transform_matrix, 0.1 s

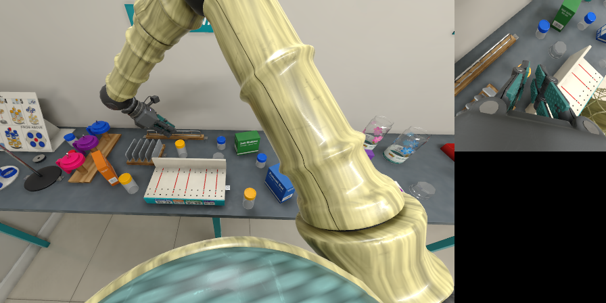R 753 71 196, 12 -55 -83, -98 -20 -1, 15. Base. Camera 127 -21 681, 66 -18 -73, -26 -96 0
matrix: 0.158 -0.980 0.119 0.753 -0.815 -0.197 -0.545 0.071 0.558 -0.011 -0.830 0.196; gripper: 0.015
base: 0.000 0.000 0.000

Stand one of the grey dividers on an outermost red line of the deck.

matrix: 0.289 -0.938 0.194 0.760 -0.800 -0.348 -0.488 0.082 0.525 -0.014 -0.851 0.190
